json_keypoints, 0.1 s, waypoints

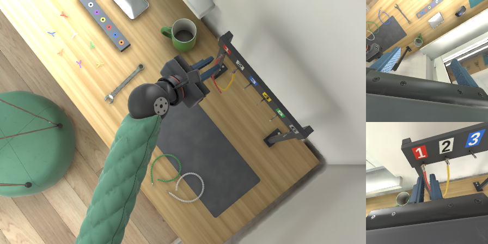R 881 230 318, 62 61 -50, 70 -71 0, 14. L 663 441 590, 0 0 -100, 0 100 0, 110. Camera 836 -13 1200, -1 11 -99, 99 11 0
{"right": {"points": [807.0, 157.4, 377.4, 869.3, 242.4, 317.6, 893.1, 218.4, 317.8]}, "left": {"points": [662.8, 441.0, 709.6, 662.7, 505.7, 589.4, 662.6, 375.7, 589.7]}}

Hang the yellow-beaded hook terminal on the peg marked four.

{"right": {"points": [805.8, 138.8, 377.4, 867.6, 224.1, 317.5, 891.4, 200.0, 317.4]}, "left": {"points": [662.4, 441.0, 710.2, 662.3, 505.9, 590.2, 662.3, 375.9, 590.3]}}
